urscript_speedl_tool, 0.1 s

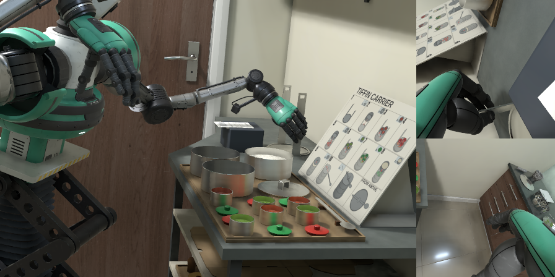R -163 223 1225, -1 100 1, 89 1 -46, 96, tips 15 -12 123, 21 106 124, 4 106 125, -13 107 122, -28 104 102. L 313 475 2095, 65 74 20, -25 -4 97, 0, tips 15 -39 124, 21 -53 125, 4 -53 125, -12 -52 122, -28 -51 110. Base. Camera 535, 2 23 97, 100 -8 0

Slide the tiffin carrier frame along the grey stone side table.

speedl(in_tool([0.000, 0.000, 0.000, 0.00, 0.00, 0.00]), a=5) # right
rq_move(0) # right
set_thumb([0.000, 0.000, 0.000]) # right
set_index([0.000, 0.000, 0.000]) # right
set_middle([0.000, 0.000, 0.000]) # right
set_ring([0.000, 0.000, 0.000]) # right
set_little([0.000, 0.000, 0.000]) # right
speedl(in_tool([-0.009, -0.094, 0.003, 0.12, -0.01, 0.12]), a=5) # left
rq_move(254) # left
set_thumb([0.000, 0.000, 0.000]) # left
set_index([0.000, 0.000, 0.000]) # left
set_middle([0.000, 0.000, 0.000]) # left
set_ring([0.000, 0.000, 0.000]) # left
set_little([0.000, 0.000, 0.000]) # left
set_base([0.000, 0.000, 0.00])
